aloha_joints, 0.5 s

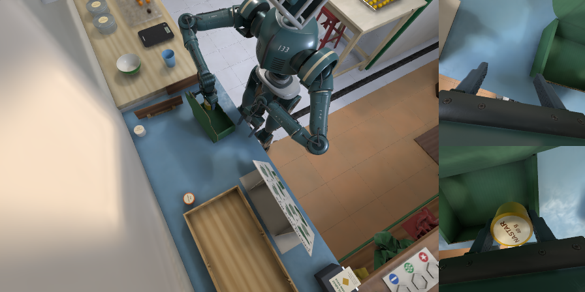R joints 89 31 -104 106 85 -78 78, 414 -103 120, -2 -3 -100, -4 -100 3, 58. L joints 56 48 -77 138 40 -95 83, 367 148 136, 43 0 -90, -1 -100 0, 82. Torso joints 488. Base. Camera 778 457 1129, -23 -30 -93, -79 62 0
[0.975, 0.832, -1.341, 2.405, 0.697, -1.657, 1.443, 0.74, 1.547, 0.547, -1.816, 1.850, 1.486, -1.361, 1.357, 0.53, 0.488, 0.000, 0.000, 0.000]

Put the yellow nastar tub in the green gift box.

[0.975, 0.831, -1.341, 2.405, 0.698, -1.657, 1.443, 0.74, 1.520, 0.534, -1.821, 1.826, 1.463, -1.339, 1.385, 0.47, 0.488, 0.000, 0.000, 0.000]
